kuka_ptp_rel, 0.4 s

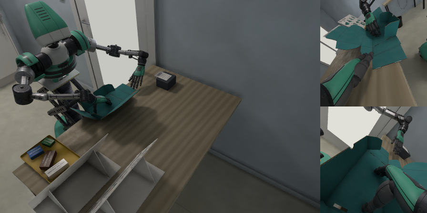R joints 107 42 -106 94 122 -48 -52, 515 -54 835, 2 2 -100, 1 100 2, 96, tips 15 -10 122, 21 106 124, 4 106 125, -13 107 121, -28 105 102. L joints 51 49 -21 80 92 -88 -61, 553 302 847, 1 -9 -100, -30 95 -8, 30, tips 55 -104 74, 27 -144 96, 4 -153 102, -17 -144 98, -40 -123 85. Torso joints 179. Base. Camera 1517 -764 1931, -42 59 -69, 82 57 -1

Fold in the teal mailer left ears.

R: PTP_REL {A1 0.05, A2 0.04, A3 -0.02, A4 0.11, A5 -0.06, A6 0.05, A7 0.08}
L: PTP_REL {A1 11.33, A2 -11.44, A3 -5.27, A4 -18.97, A5 -5.76, A6 1.24, A7 -6.32}
L: GRIP(29.0)
